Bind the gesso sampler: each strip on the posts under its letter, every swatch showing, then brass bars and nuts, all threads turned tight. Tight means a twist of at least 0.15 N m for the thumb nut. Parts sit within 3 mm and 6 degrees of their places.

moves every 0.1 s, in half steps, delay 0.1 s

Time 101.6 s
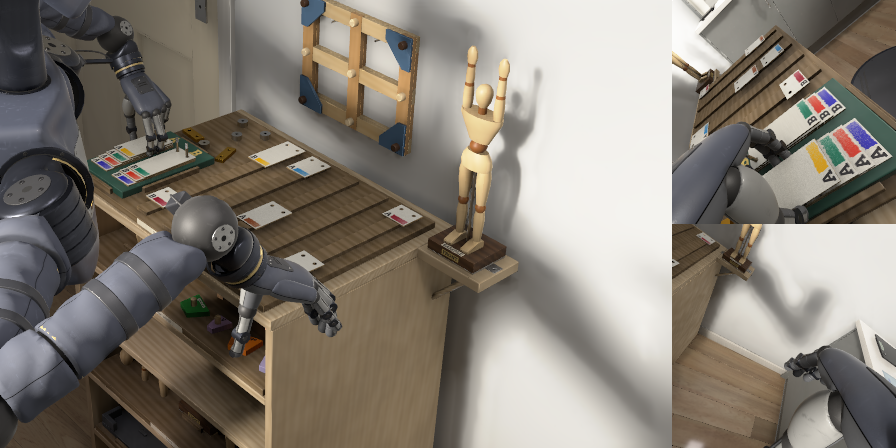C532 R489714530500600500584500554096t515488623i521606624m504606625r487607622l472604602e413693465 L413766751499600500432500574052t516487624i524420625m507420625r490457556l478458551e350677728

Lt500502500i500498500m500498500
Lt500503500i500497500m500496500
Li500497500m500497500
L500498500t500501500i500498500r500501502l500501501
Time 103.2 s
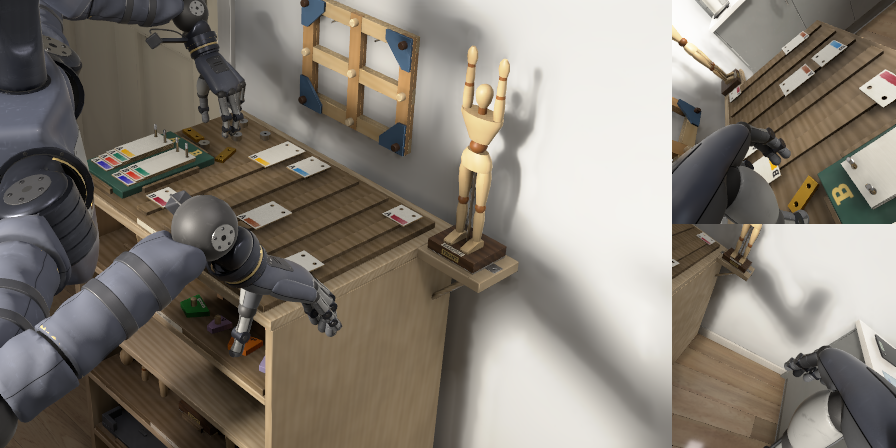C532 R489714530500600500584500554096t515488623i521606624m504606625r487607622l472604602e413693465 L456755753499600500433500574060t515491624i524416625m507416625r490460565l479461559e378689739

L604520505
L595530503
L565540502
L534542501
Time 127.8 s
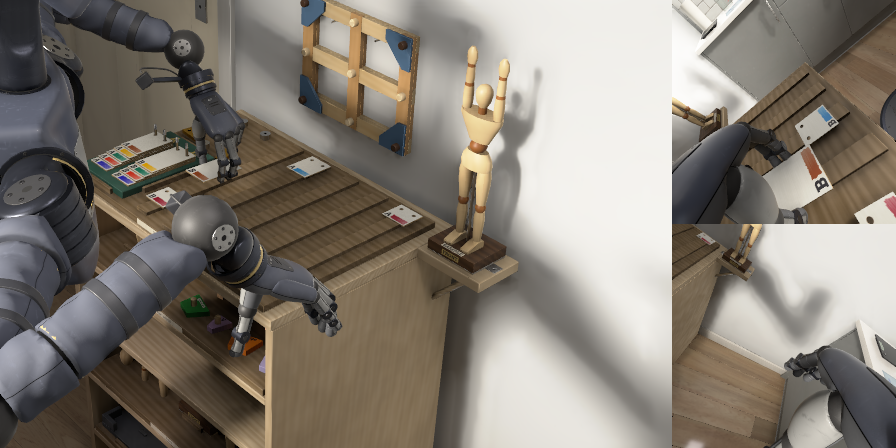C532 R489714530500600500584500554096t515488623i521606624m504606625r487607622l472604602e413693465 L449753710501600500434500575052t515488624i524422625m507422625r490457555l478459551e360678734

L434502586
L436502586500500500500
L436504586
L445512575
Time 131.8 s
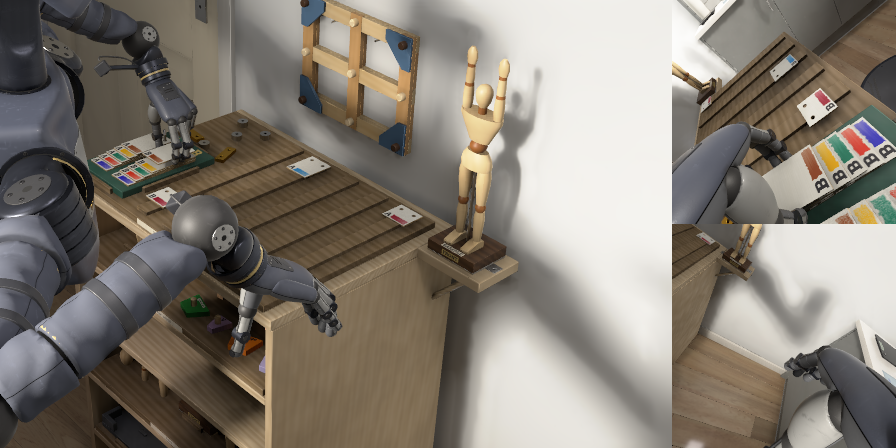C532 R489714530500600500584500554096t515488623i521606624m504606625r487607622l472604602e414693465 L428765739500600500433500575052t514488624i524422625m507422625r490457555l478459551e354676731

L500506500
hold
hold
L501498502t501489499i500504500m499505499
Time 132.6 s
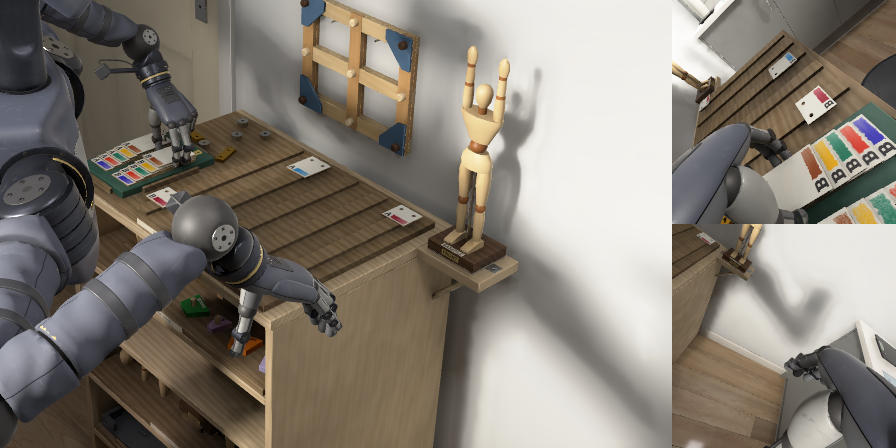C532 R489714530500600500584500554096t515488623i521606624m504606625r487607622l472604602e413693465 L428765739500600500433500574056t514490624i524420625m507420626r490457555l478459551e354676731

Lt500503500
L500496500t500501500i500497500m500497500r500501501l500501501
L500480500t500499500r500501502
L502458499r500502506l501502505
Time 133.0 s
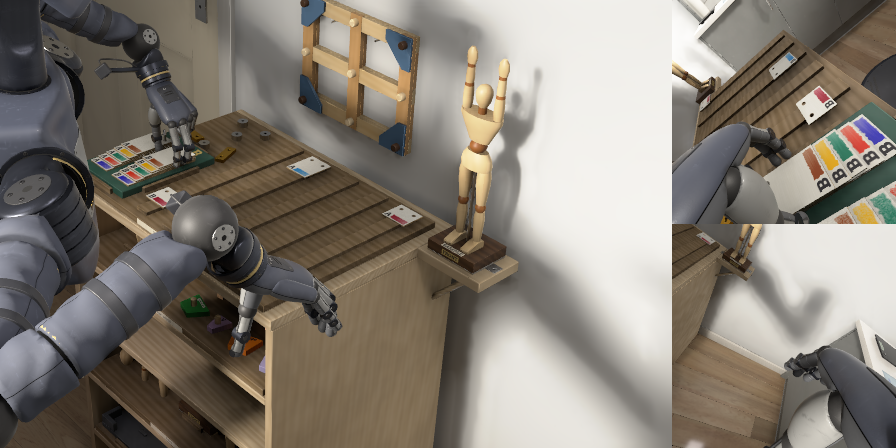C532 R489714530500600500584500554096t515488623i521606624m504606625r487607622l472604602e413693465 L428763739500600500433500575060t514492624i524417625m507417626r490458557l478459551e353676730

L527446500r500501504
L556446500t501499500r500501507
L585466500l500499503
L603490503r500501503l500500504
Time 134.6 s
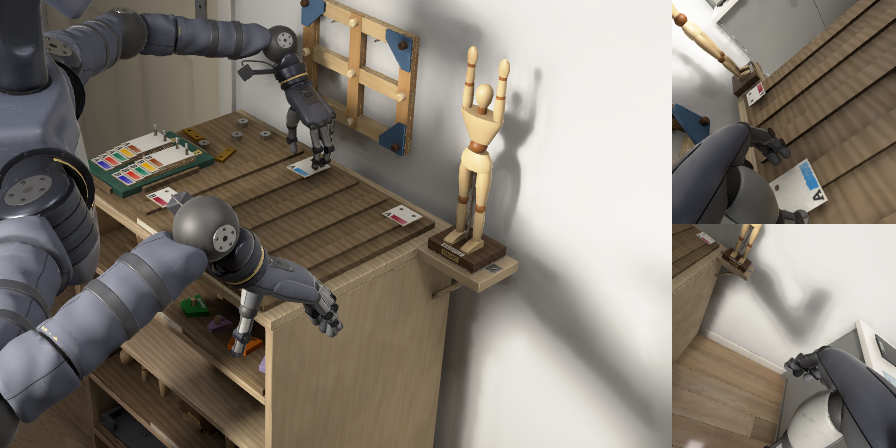C532 R489714530500600500584500554096t515488623i521606624m504606625r487607622l472604602e414693465 L495765740500600500432500573059t515490624i524416625m507416626r490459566l478461559e409702736

hold
hold
L500512500500502500500t500501500i499499500m500499500
L499522502
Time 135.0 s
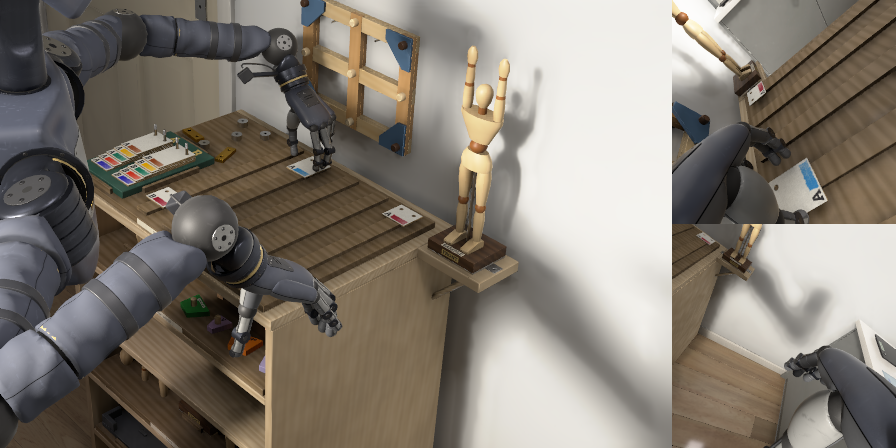C532 R489714529500600500584500554096t515488623i521606624m504606625r487607622l472604602e414693465 L495766740500600500432500574060t515490624i524416625m507416626r490459566l478461559e409703736

L501524502i500499500
L501520502
L500514500
L500508500
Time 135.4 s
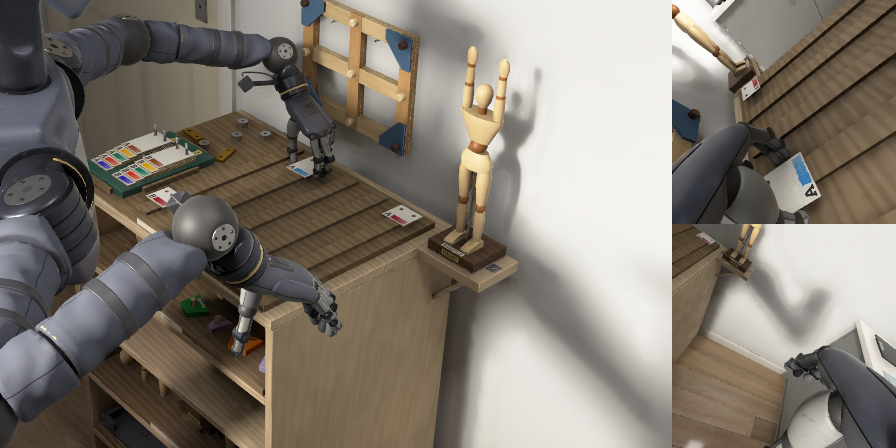C532 R489714530500600500584500554096t515488623i521606624m504606625r487607622l472604602e414693465 L495770741500600500433500574061t515491624i524415625m507416626r490459566l478461559e410704736

hold
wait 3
Lt500496500i500505500m500504500
Lt500495500m500505500
Lt500495500i500505500m500505500
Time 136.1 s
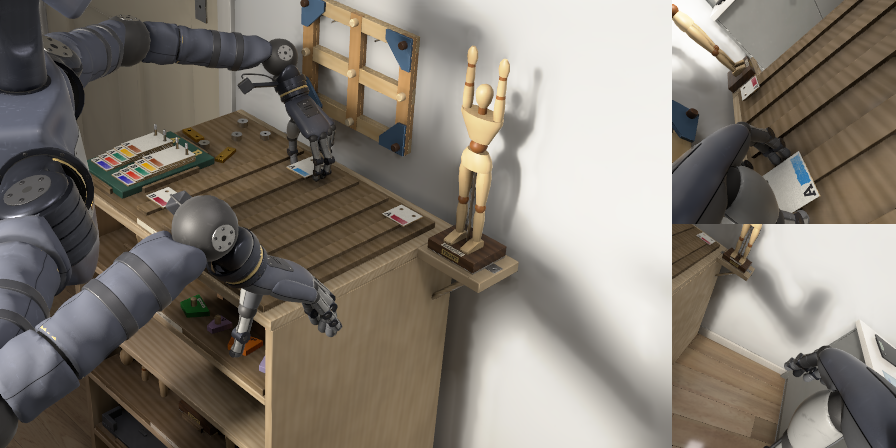C532 R489714530500600500584500554096t515488623i521606624m504606625r487607622l472604602e414693465 L495771741500600500433501574057t515489624i524418625m507417626r490459566l478461559e410705736

Lt500501500i500501500m500506500
Lt500501500
Lm500506500
Lt500495500i500502500m500501499
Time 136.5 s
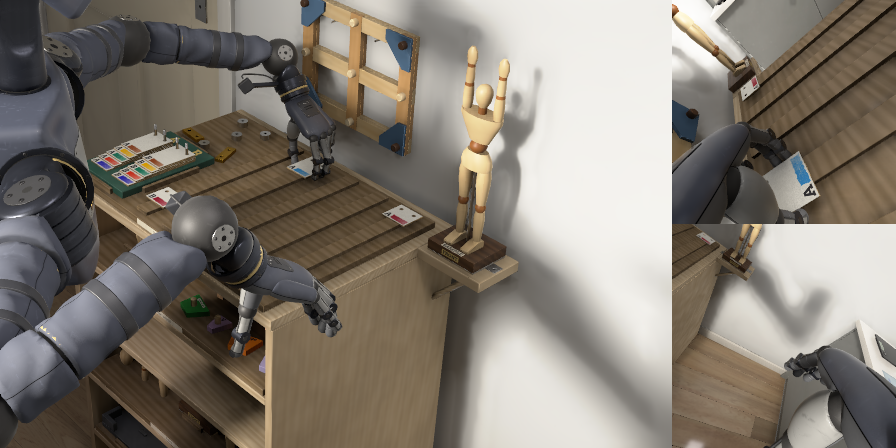C532 R489714529500600500584500554096t515488623i521606624m504606625r487607622l472604602e414693465 L495770740500600499433501574055t515490624i524420625m507421626r490459566l478461559e410705736

Lt501490500i499504500m500503499r500500498l500500498
Lt501485498i499506499m499505498r500500497l501500497
Lm499506499
Lt501486498i500507499m500507498r499500497l501499498
Lm500507499r499500497l500500498
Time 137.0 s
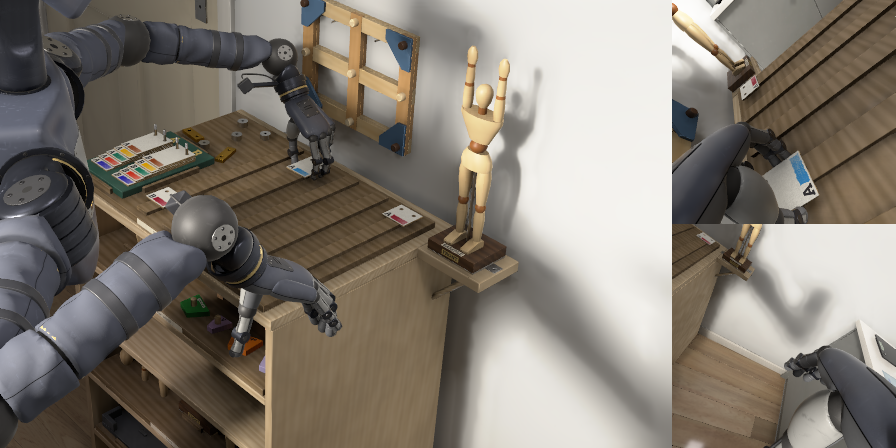C532 R489714530500600500584500554096t515488623i521606624m504606625r487607622l472604602e414693465 L495771741500600500433500574052t515487624i524420625m506421625r490459563l479460556e410705736

Ll500500498
Lr500500497l500500498
hold
Lr500499497l500499498
L500494500
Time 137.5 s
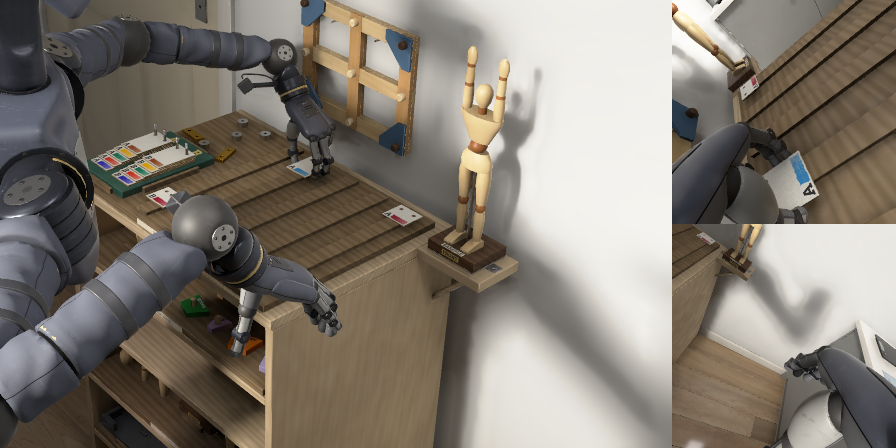C532 R489714530500600500584500554096t515488623i521606624m504606625r487607622l472604602e414693465 L495771741500600500433500574052t515487624i524421625m506421625r490460559l479460553e410705736

L500484500
L500468500t500487499r500499498l500499498
L494454500
L472438504
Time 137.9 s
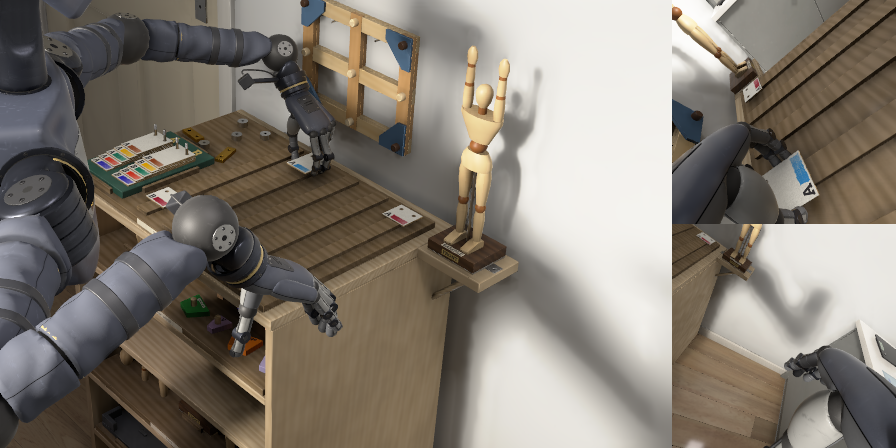C532 R489714530500600500584500554096t515488623i521606624m504606625r487607622l472604602e414693465 L495764741500600500433500574052t515487624i524421625m506421625r490458556l478458551e408702736

L448432509
L422448512
L402472514
L394490516
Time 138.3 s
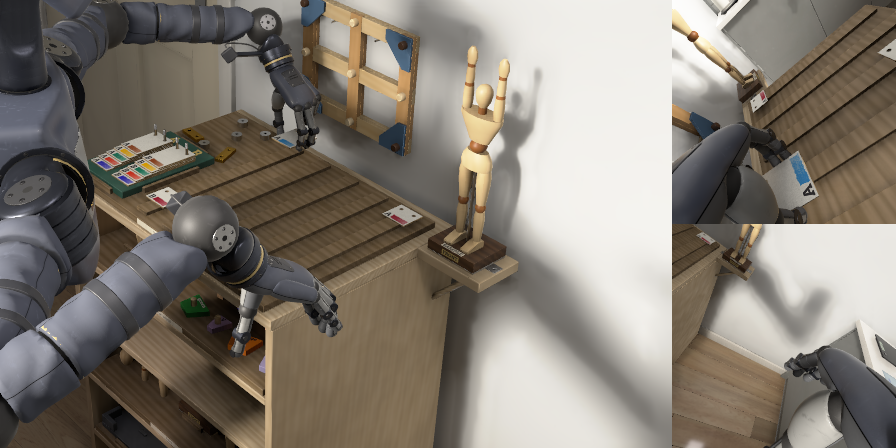C532 R489714530500600500584500554096t515488623i521606624m504606625r487607622l472604602e414693465 L479753743500600500433500574052t515487624i524421625m506421625r490458556l478458551e391695739

L396498516
L396502516
L394502516
L394500516e422460483
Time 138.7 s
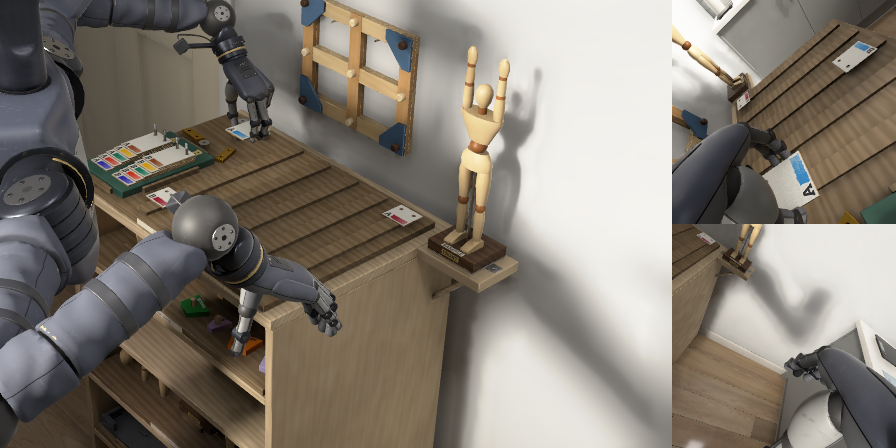C532 R489714530500600500584500554096t515488623i521606624m504606625r487607622l472604602e414693465 L459753746500600500433500574052t515487624i524421625m506421625r490458556l478458551e372685738

L394500516
L396500516
L396502516501502502500
L398504515
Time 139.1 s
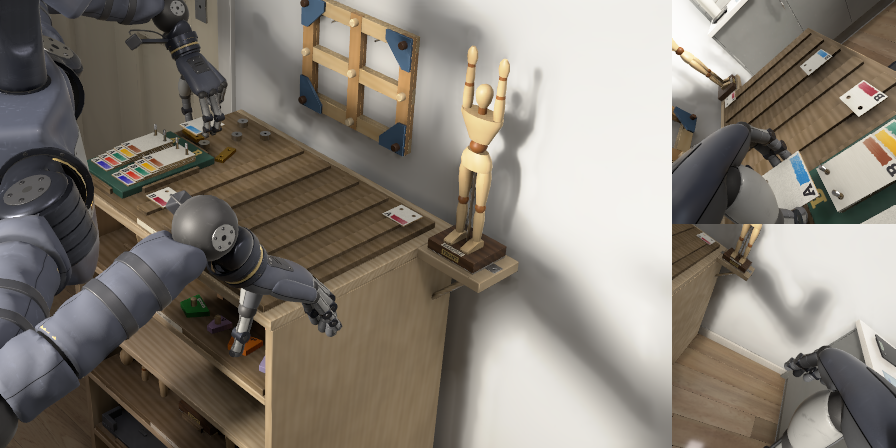C532 R489714530500600500584500554096t515488623i521606624m504606625r487607622l472604602e414693465 L433753751500600500433500574052t515487624i524421625m506421625r490458556l478458551e357677732

L402508514
L424514512
L452520508
L478514504
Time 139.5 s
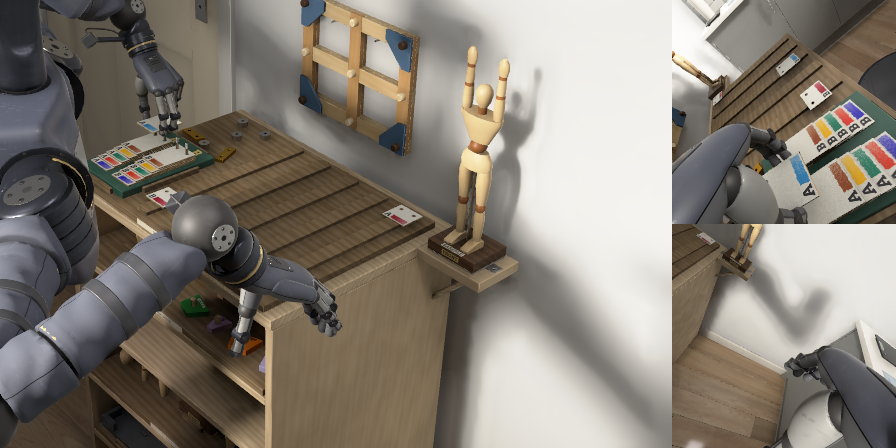C532 R488714530500600500584500554096t515488623i521606624m504606625r487607622l472604602e414693465 L417756753500600500433500574052t515487624i524421625m506421625r490458556l478458551e350674728

hold
hold
L500500500
hold
L498506501
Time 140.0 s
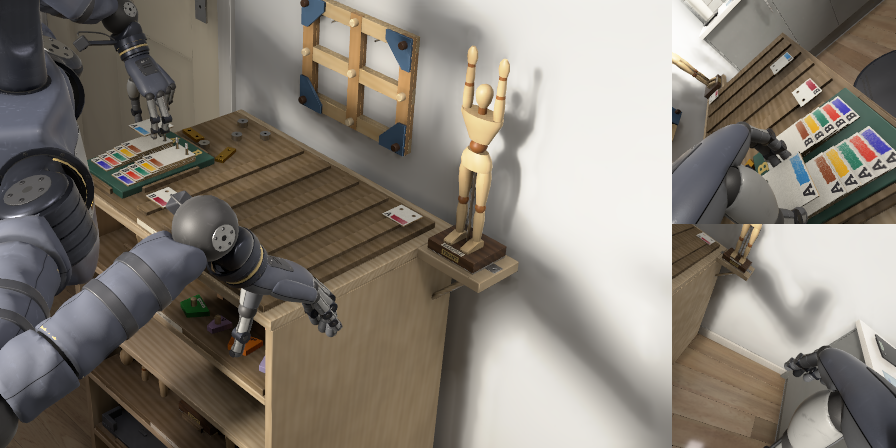C532 R489714530500600500584500554096t515488623i521606624m504606625r487607622l472604602e414693465 L416757753500600500433500575052t515487624i524421625m506421625r490458556l478458551e350674728

L498510501500498500500
L500508500
L500504500
L500502500
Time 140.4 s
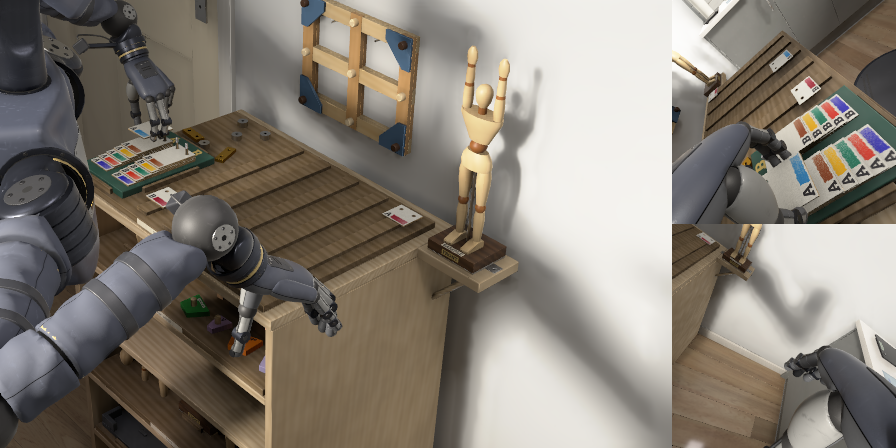C532 R489714530500600500584500554096t515488623i521606624m504606625r487607622l472604602e414693465 L415759753500600500433500574052t515487624i524421625m506421625r490458556l478458551e350674728

L500504500
hold
L500504500
hold
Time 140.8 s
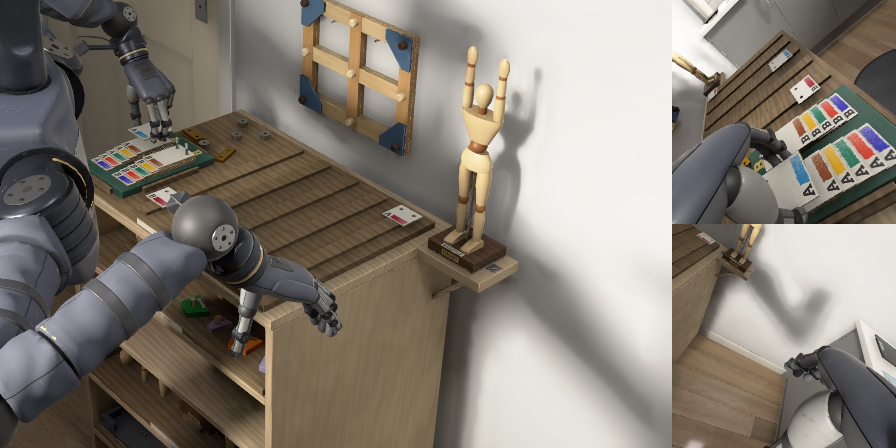C532 R489714530500600500584500554096t515488623i521606624m504606625r487607622l472604602e414693465 L415759753500600500433500574052t515487624i524421625m506421625r490458556l478458551e350674728

hold
hold
L500510500
L500520500
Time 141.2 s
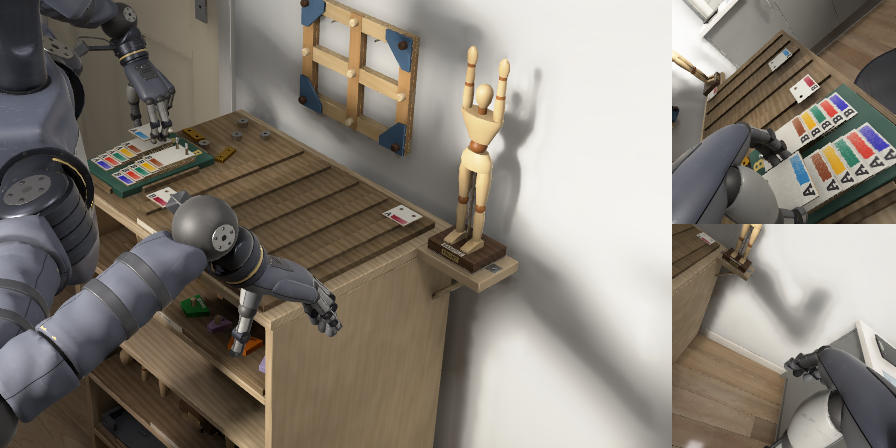C532 R489714530500600500584500554096t515488623i521606624m504606625r487607622l472604602e414693465 L415760753500600500433500574052t515487624i524421625m506421625r490458556l478458551e351675729

L502524499
L499522498
L499512498
L500504500
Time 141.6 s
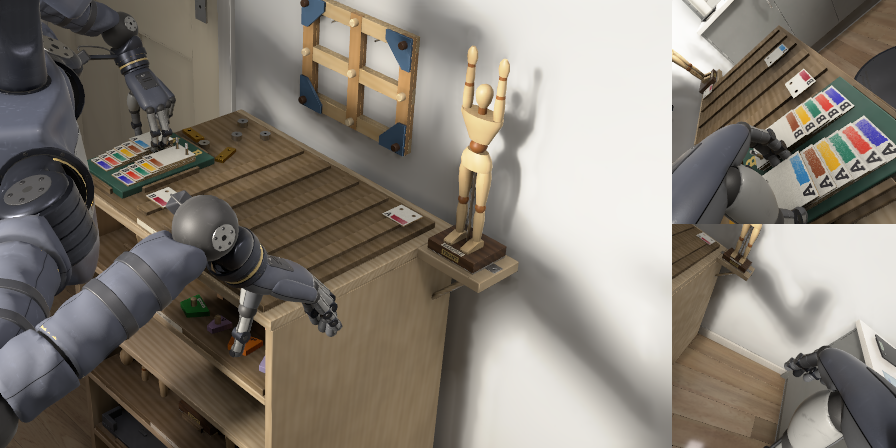C532 R489714530500600500584500554096t515488623i521606624m504606625r487607622l472604602e414693465 L415765753500600500433500574052t515487624i524421625m506421625r490458556l478458551e352676730

hold
hold
L500500500t501490499i499505500m500505499r500499500
L500498500t500496500i500502500m500502500
Lt500501500i500499500m500499500r500501500
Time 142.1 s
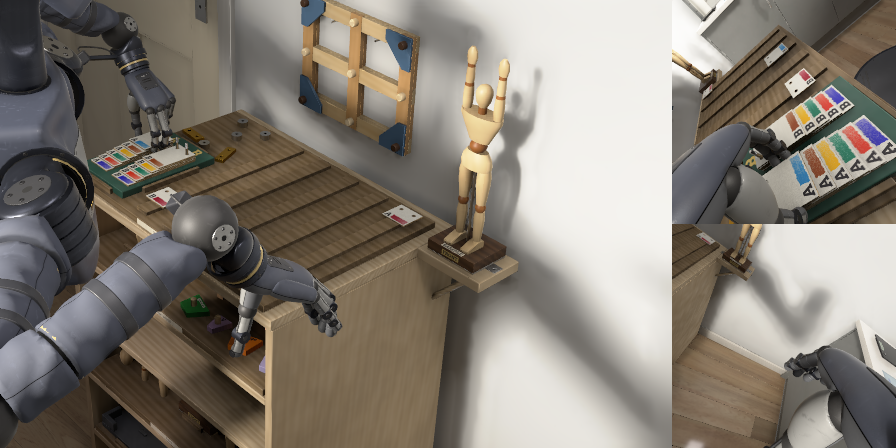C532 R489714530500600500584500554096t515488623i521606624m504606625r487607622l472604602e414693465 L415764753500600500433500574052t515488624i524421625m506421625r490457556l478458551e352676730

Lt500502500i500498500m500498500r500501500
Lt500503500i500497500m500497500
hold
L500498500t500501500i500498500m500498500r500500501l500501501
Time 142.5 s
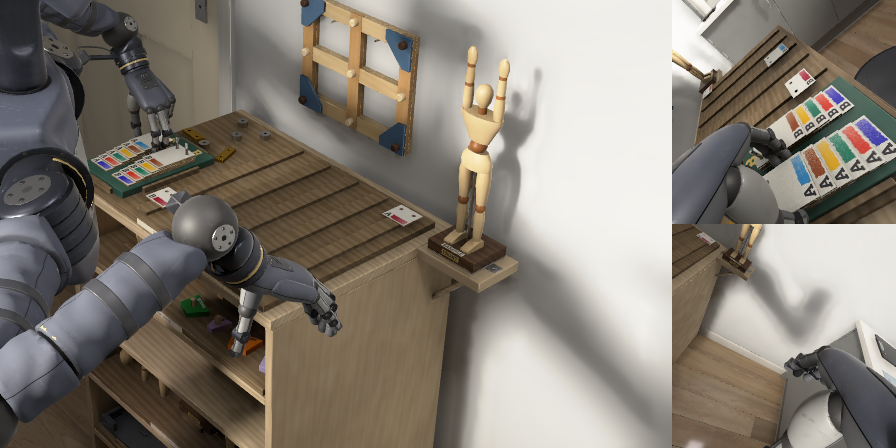C532 R489714530500600500584500554096t515488623i521606624m504606625r487607622l472604602e414693465 L415764753500600500433500574058t515491624i524418625m506418625r490458556l478458551e352676730

L500480500r500501504l501503503
L501460498m500499500l500501504
L512448478t500499500r500501507l501501503
L526446453l501500505
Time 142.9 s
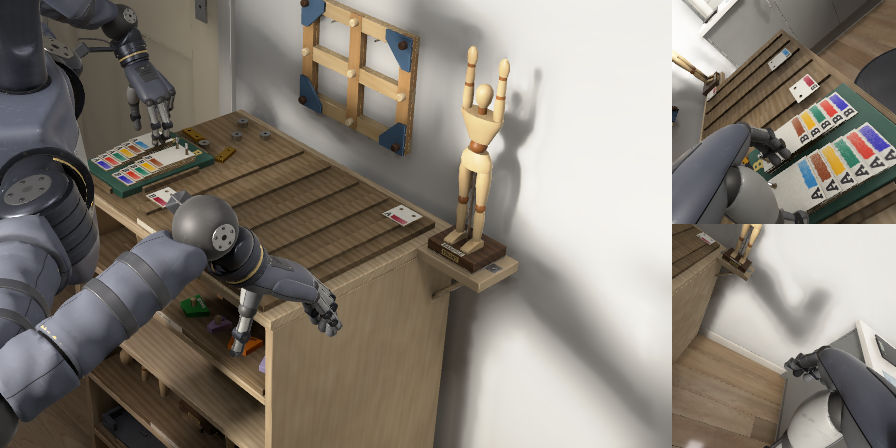C532 R489714530500600500584500554096t515488623i521606624m504606625r487607622l472604602e414693465 L416757751500600500433500574059t514491624i524417625m506417625r490460561l478460554e349673728

L538464430r500500504
L548486415r500500502l500500504
L550500408r500500502l500500502
L550506408
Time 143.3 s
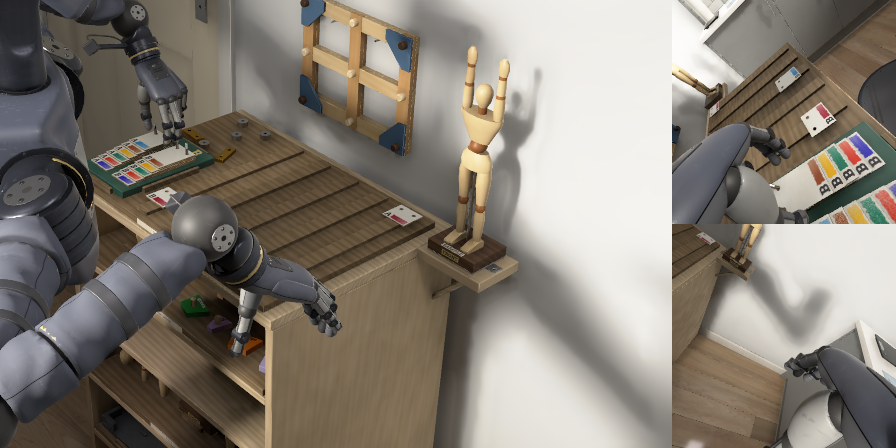C532 R489714530500600500584500554096t515488623i521606624m504606625r487607622l472604602e414693465 L426753734500600501433499574059t515490624i524417625m506417625r490460566l479461559e348670726

L550506408
L550506408
L550506408
L550506408
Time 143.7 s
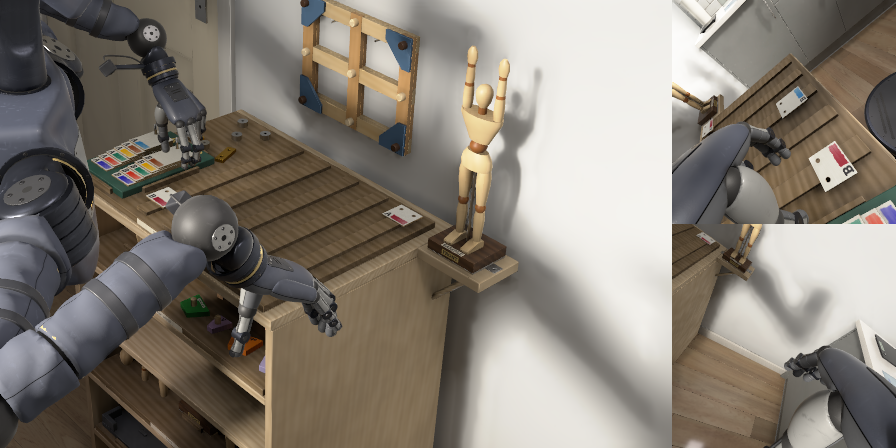C532 R489714530500600500584500554096t515488623i521606624m504606625r487607622l472604602e414693465 L437754714500600501433499574059t515490624i524417625m506417625r490460566l479461559e353671729

L551506410
L551506410
L550506408
L548508409
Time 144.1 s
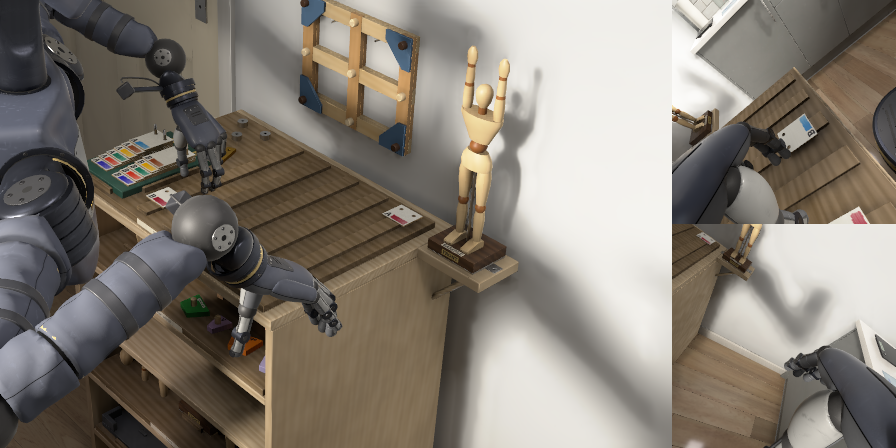C532 R489714530500600500584500554096t515488623i521606624m504606625r487607622l472604602e414693465 L448756694500600500433499574059t515490624i524417625m506417625r490460566l479461559e364677735

L547518413
L543530421
L530538445
L515540473
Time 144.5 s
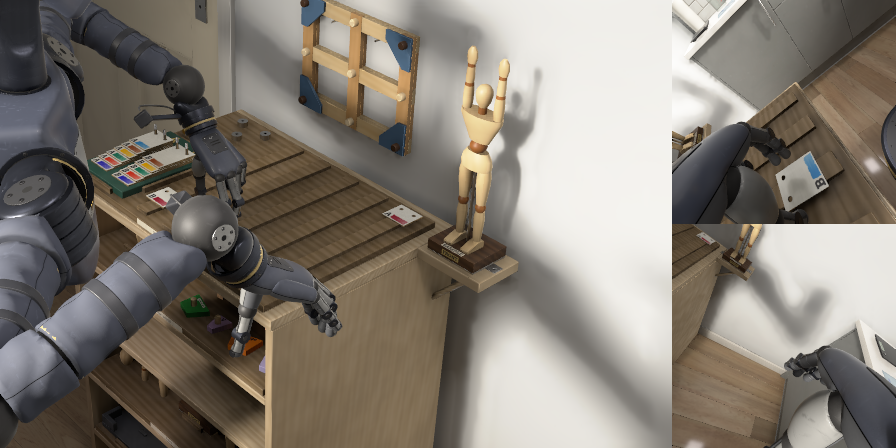C532 R489714530500600500584500554096t515488623i521606624m504606625r487607622l472604602e414693465 L457763676500600500433500574059t515490624i524417625m506416625r490460566l479461560e379691739

L505526490
L501510498
hold
hold
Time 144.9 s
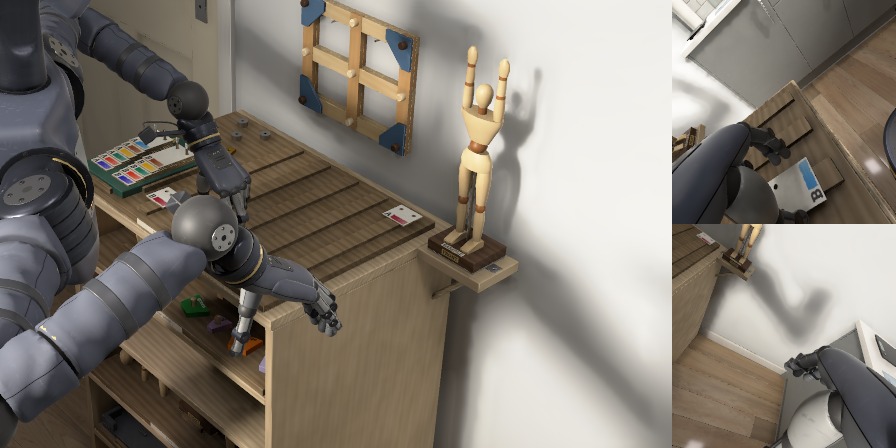C532 R489714530500600500584500554096t515488623i521606624m504606625r487607622l472604602e414693465 L457765676500600500433500574059t515490624i524417625m506416625r490460566l479461560e381694739

L501510502t500501500i500499500m500499500
L501522502
L501524502i500499500
L502520499
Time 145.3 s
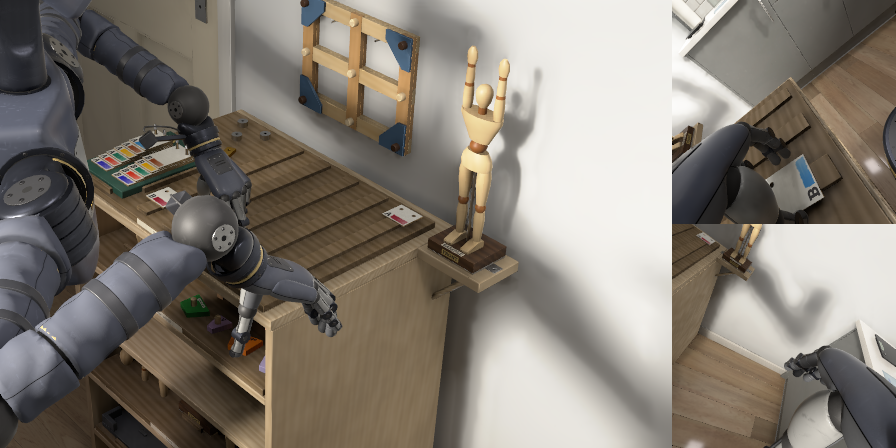C532 R489714530500600500584500554096t515488623i521606624m504606625r487607622l472604602e414693465 L458769676500600500433500574060t514491624i524416625m507416625r490460566l479461560e382695739

L500514500
L500508500
hold
L500502500
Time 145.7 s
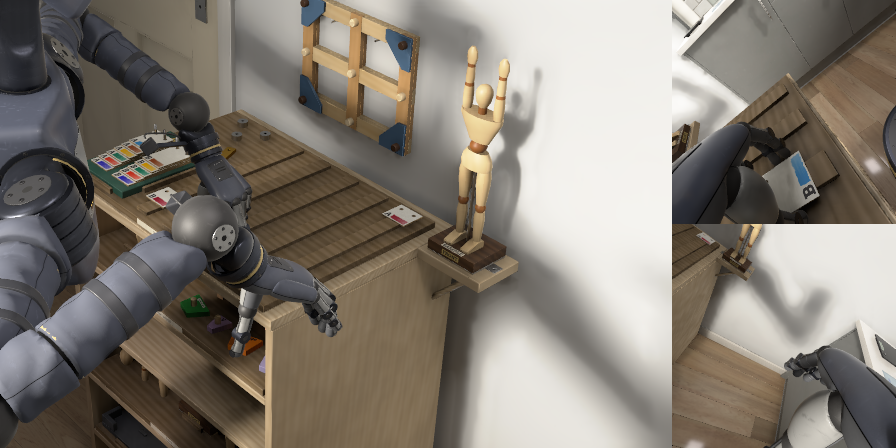C532 R489714530500600500584500554096t515488623i521606624m504606625r487607622l472604602e414693465 L458771676500600500433500574060t514491624i524416625m506416625r490460566l479461560e382696739

Lm500499500
hold
Lt501496500i500505500m500504500
Lt501495500m500505500
Li500505500
Lt500501500i500501500m500505500
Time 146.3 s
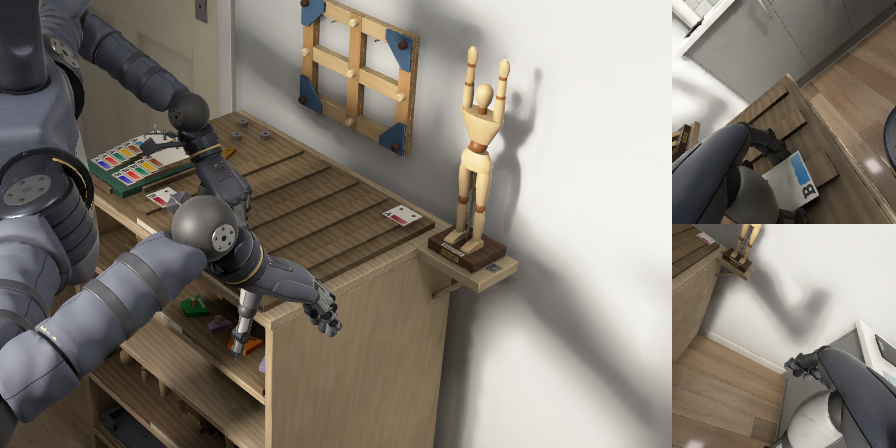C532 R489714530500600500584500554096t515488623i521606624m504606625r487607622l472604602e414693465 L458771676500600500433500574055t515489624i524420625m507419625r490460566l479461560e382696739

Lm500505500
hold
Lm500505500
Lt500497500i500501500m500501500
Lt501491500i499503500m500503500r500500498l500500499
Lt501486499i499506500m500505499r500500497l500500497
Lt501487499m500507499l501500497
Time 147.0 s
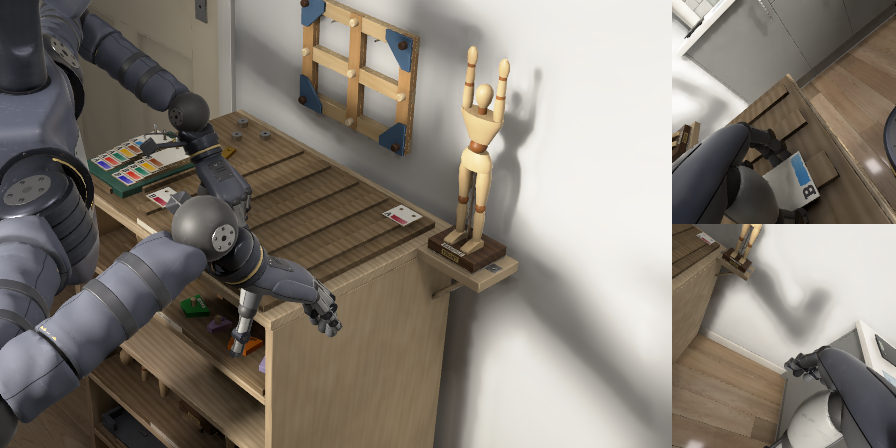C532 R489714530500600500584500554096t515488623i521606624m504606625r487607622l472604602e414693465 L458771676500600500433500574052t515488625i523420625m507420625r490460564l479461558e382696739

Lt500487498i500508499m499508498r500500497
Lm499509498r500500497l501499498
Lr500500497l500500498
Lr500500497l500500498
Lr500500497l500500498
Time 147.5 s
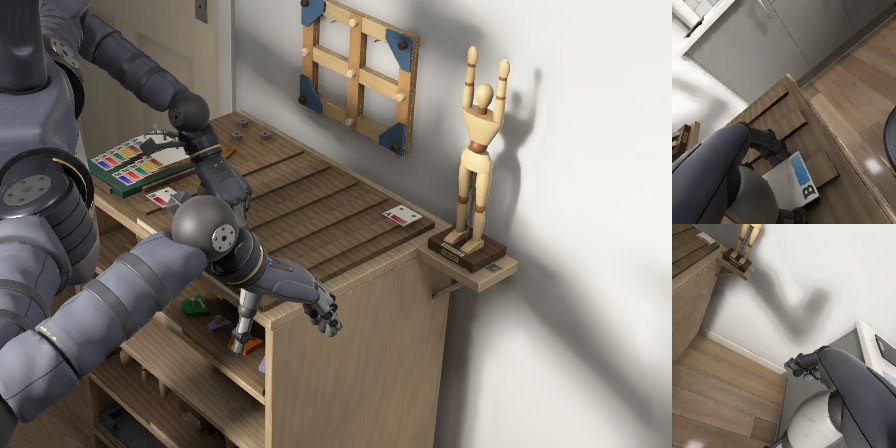C532 R489714530500600500584500554096t515488623i521606624m504606625r487607622l472604602e414693465 L458771676500600500433500574052t515488624i524421625m506421625r491460561l479460555e382696739

L500494500
L501484502r500499498l500499498
L501468502
L497452505
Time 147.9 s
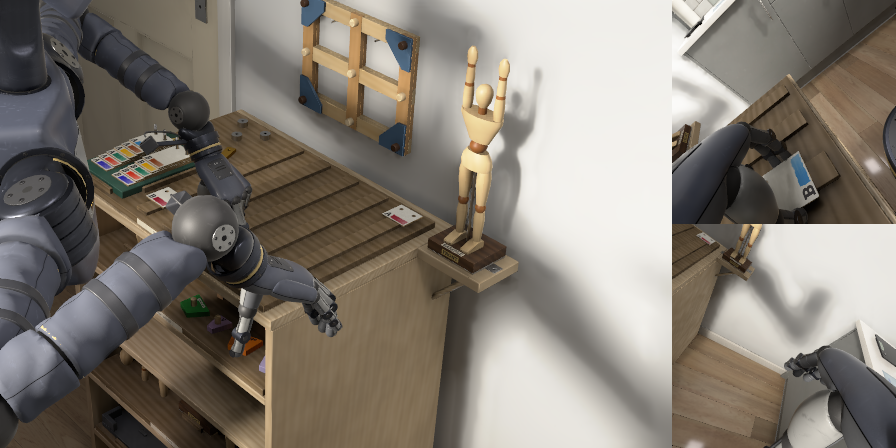C532 R489714530500600500584500554096t515488623i521606624m504606625r487607622l472604602e414693465 L458768676500600500433500574052t515488624i524422625m506422625r491460558l479460552e381695739

L486438525t501486499m500507499r499499499l500499499
L477432549
L465450571
L457474588r500499499
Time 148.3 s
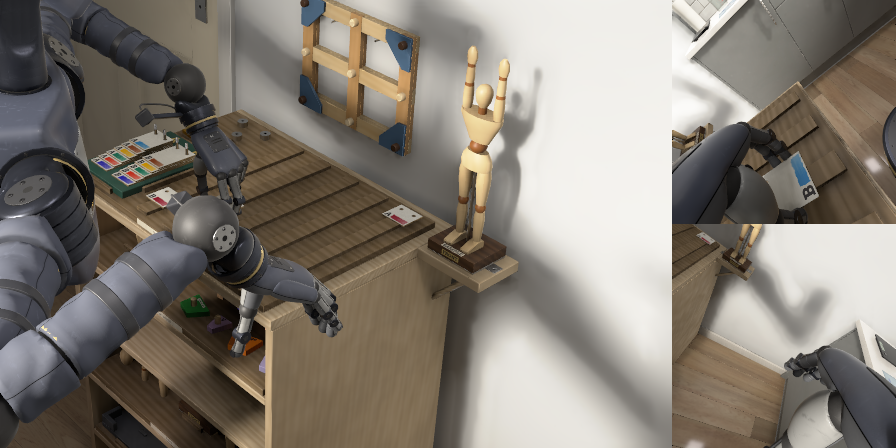C532 R489714530500600500584500554096t515488623i521606624m504606625r487607622l472604602e414693465 L453754686500600500433500574052t515488624i524422625m506422625r490459557l478458551e370682737

L455492596e438444474
L456498598e445464475
L453500597
L453502597
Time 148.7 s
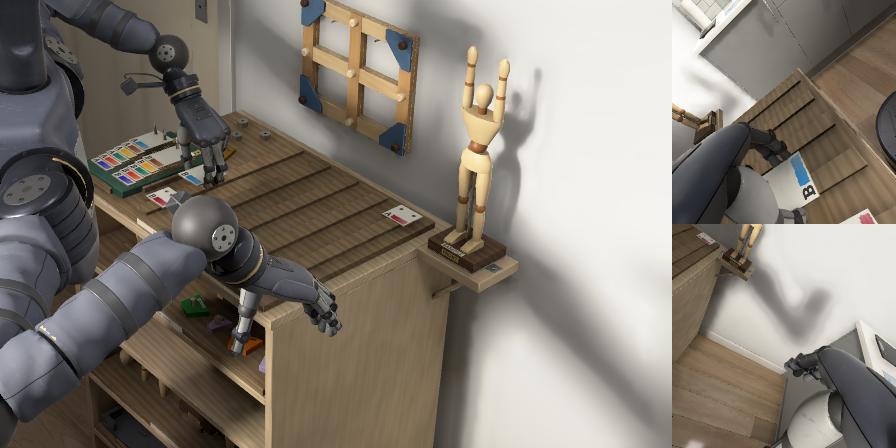C532 R489714530500600500584500554096t515488623i521606624m504606625r487607622l472604602e414693465 L445753705500600500432500574052t515488624i524422625m506422625r490458556l478458551e357673732

L453502597
L453502597
L455504596
L458508590
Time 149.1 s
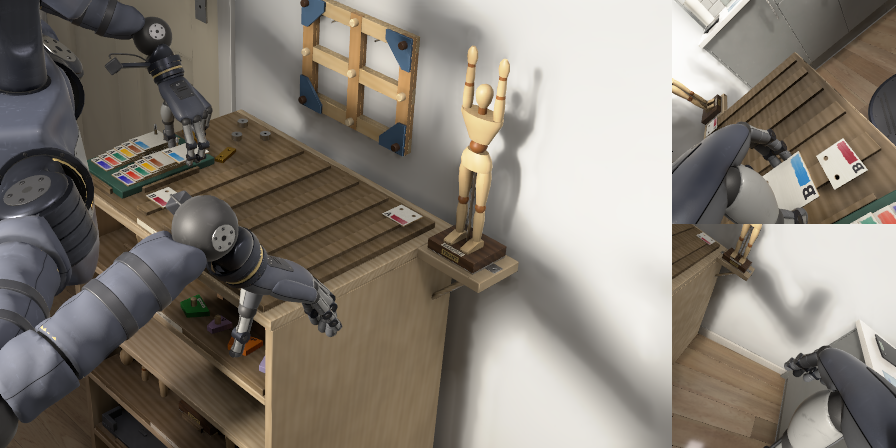C532 R489714530500600500584500554096t515488623i521606624m504606625r487607622l472604602e414693465 L434753726500600500433500574052t515488624i524422625m506422625r490458556l478458551e352671729

L466516568
L478520546
L490514522
hold
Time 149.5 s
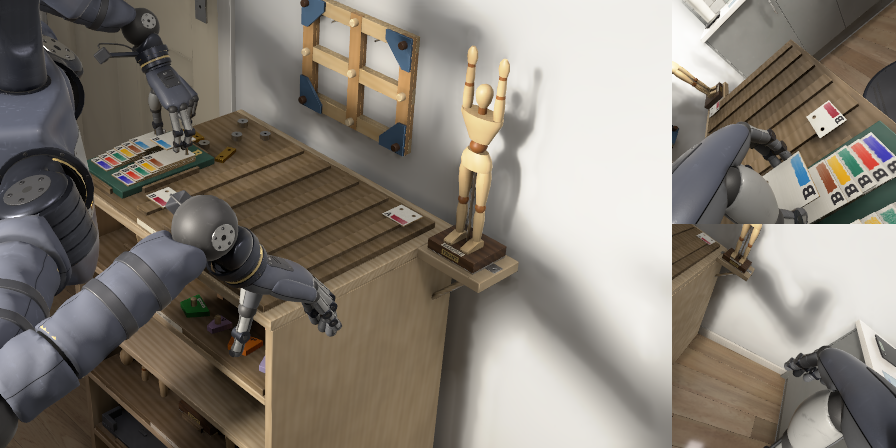C532 R489714530500600500584500554096t515488623i521606624m504606625r487607622l472604602e414693465 L428757739500600500433500574052t515488624i524422625m506422625r490458556l478458551e352672729

hold
hold
hold
L501504502
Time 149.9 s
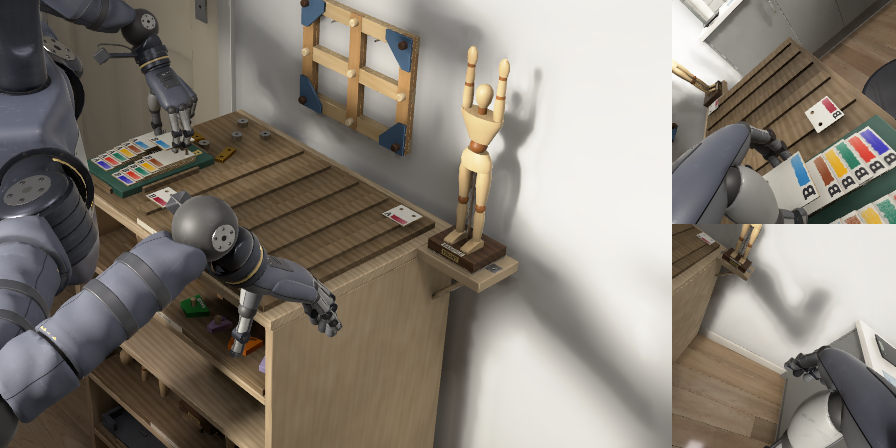C532 R489714530500600500584500554096t515488623i521606624m504606625r487607622l472604602e414693465 L428757739500600500433500574052t515488624i524422625m506422625r490458556l478458551e352672729

L502508501
L502508499
hold
L498502501
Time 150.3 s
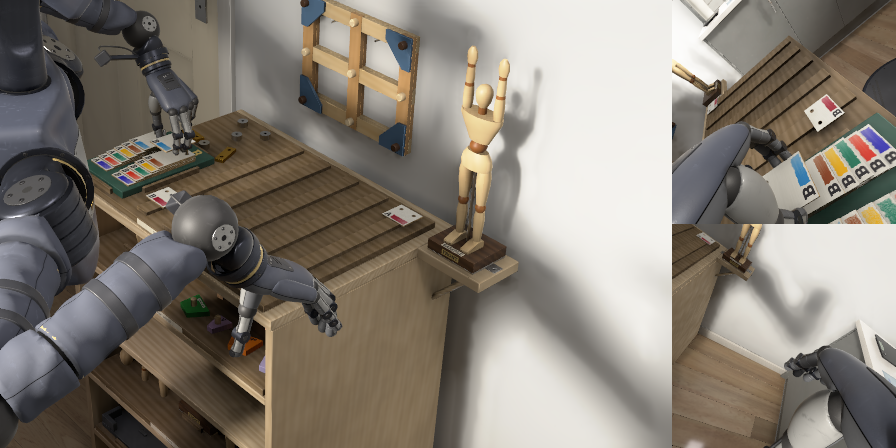C532 R489714530500600500584500554096t515488623i521606624m504606625r487607622l472604602e414693465 L428758740500600500433500574052t515488624i524422625m506422625r490458556l478458551e353673729

L500504500
L500504500
L500504500
hold
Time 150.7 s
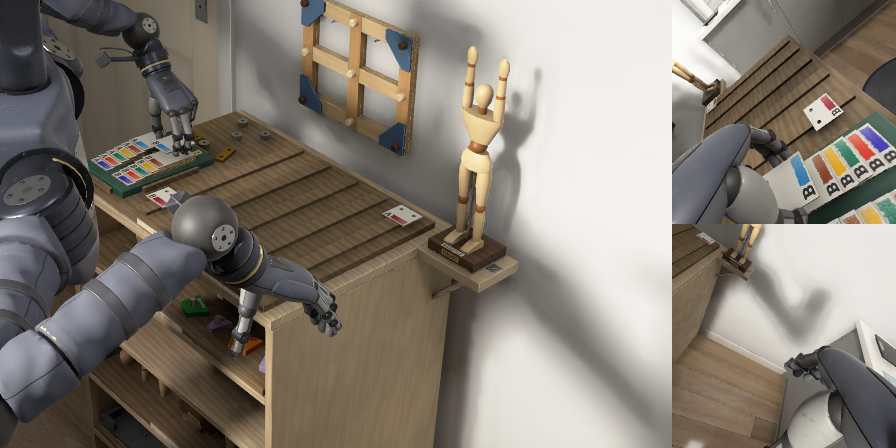C532 R489714530500600500584500554096t515488623i521606624m504606625r487607622l472604602e414693465 L428759740500600500433500574052t515488624i524422625m506422625r490458556l478458551e353673730

hold
hold
L500510500
L500520500
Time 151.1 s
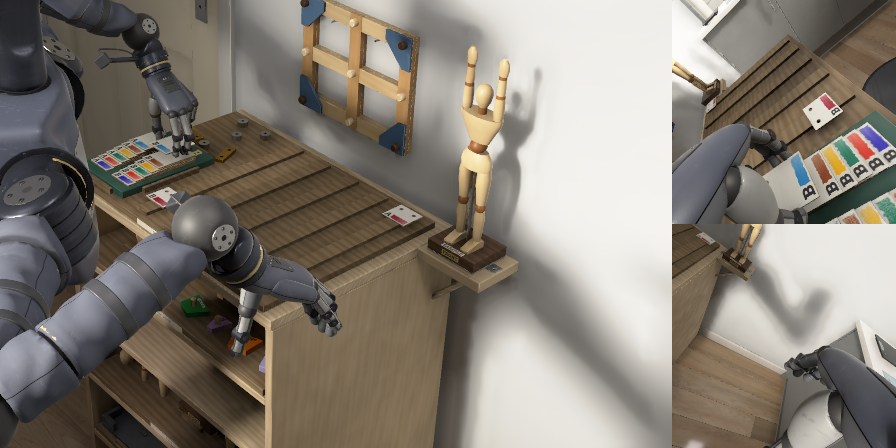C532 R489714530500600500584500554096t515488623i521606624m504606625r487607622l472604602e414693465 L428760740500600500433500574052t515488624i524422625m506422625r490458556l478458551e353673730

L499524498
L499522498
L500514500
hold
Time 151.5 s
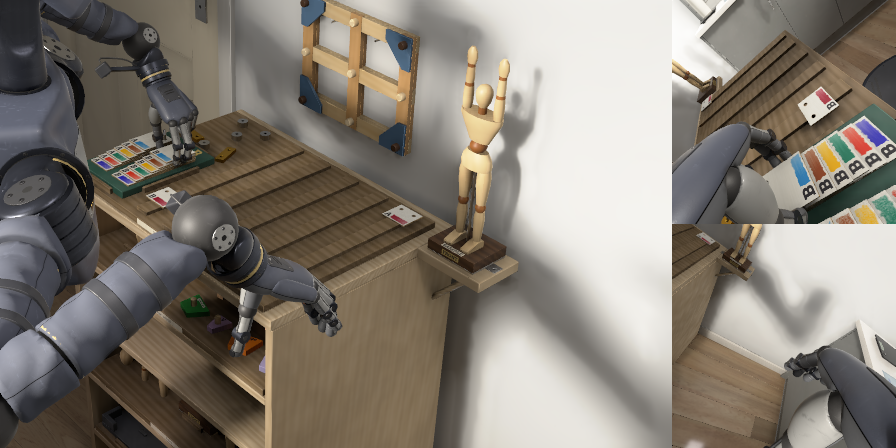C532 R489714530500600500584500554096t515488623i521606624m504606625r487607622l472604602e414693465 L428765739500600500433500574051t515488624i524422625m506422625r490458556l478458551e355675731

hold
L498498501t500489500i499505500m500505499r500499500
Lt500496500i500502500m500502500
Lt500501500i500499500m500499500r500501500
Lt500502500i500498500m500498500r500501500
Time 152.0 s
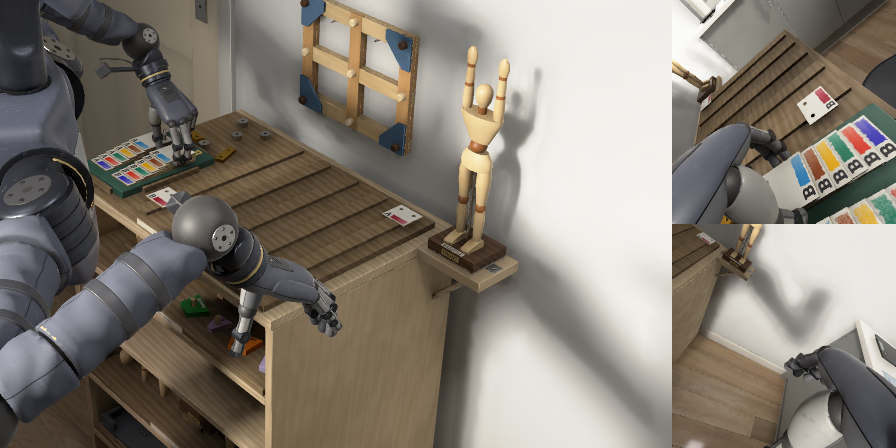C532 R489714530500600500584500554096t515488623i521606624m504606625r487607622l472604602e414693465 L428764739500600500433500574053t514489625i524421625m506421626r490457556l478458551e354675731

Lt500503500i500497500m500497500
Li500497500m500497500
L501496502t500501500i500497500m500497500r500500501l500501501
L500478500t500499500r500501502l500501503
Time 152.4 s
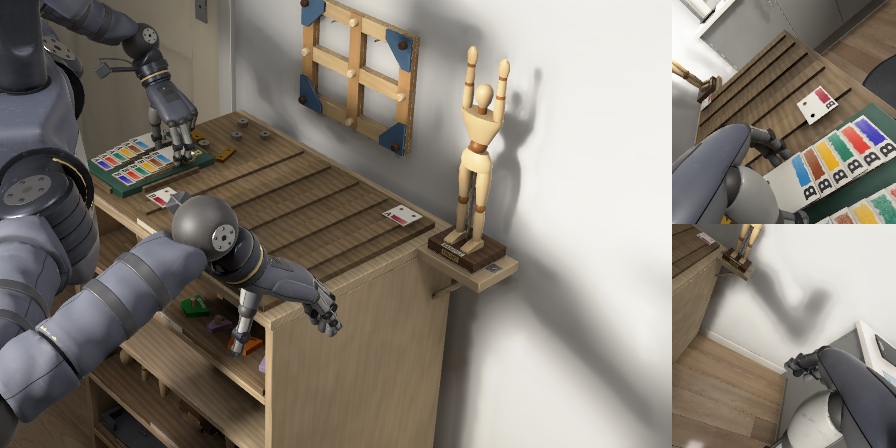C532 R489714530500600500584500554096t515488623i521606624m504606625r487607622l472604602e414693465 L428764739500600500433500574059t514492625i524418625m506418626r490458556l478458551e354675731

L501458496r500502503l500501504
L501452468r500501505l500501502
L500456435t501499500l501502503
L499476411r500501503l501501503
